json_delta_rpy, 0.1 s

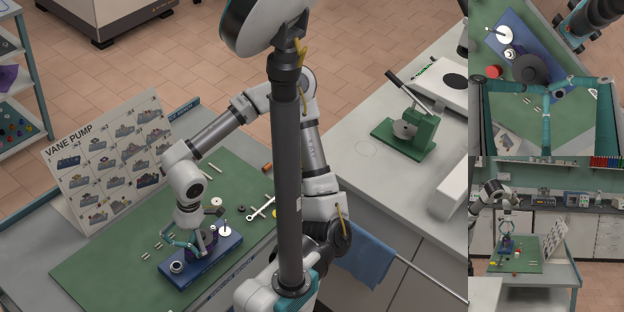R 369 -5 85, 0 -1 -100, -28 96 -1, 7, tips 0 -7 164, 10 5 167, -9 6 167. Camera -281 596 1375, 45 -53 -72, -73 -68 5

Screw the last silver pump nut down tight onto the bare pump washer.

{"arm": {"position": {"x": 0.0, "y": -0.5, "z": 0.0}, "rotation": {"roll": 0.0, "pitch": -0.2, "yaw": -2.1}, "grip": 0.08, "thumb": {"thumb_x": 0.0, "thumb_y": -1.1, "thumb_z": 1.0}, "index": {"index_x": -1.1, "index_y": 1.0, "index_z": -1.0}}}
